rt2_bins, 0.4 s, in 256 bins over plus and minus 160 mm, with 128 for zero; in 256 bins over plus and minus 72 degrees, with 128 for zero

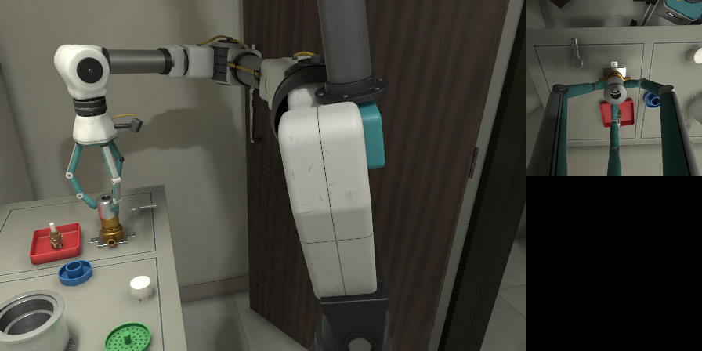R 519 -248 92, 0 1 -100, 16 99 1, 38, tips 0 -23 199, 23 14 199, -23 14 199. Base. Camera 88 512 548, 10 -89 -44, -99 -12 0

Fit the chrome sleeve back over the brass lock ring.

0 128 128 104 129 128 128 221 128 128 128 128 128 128 128 128 128 128 128 128
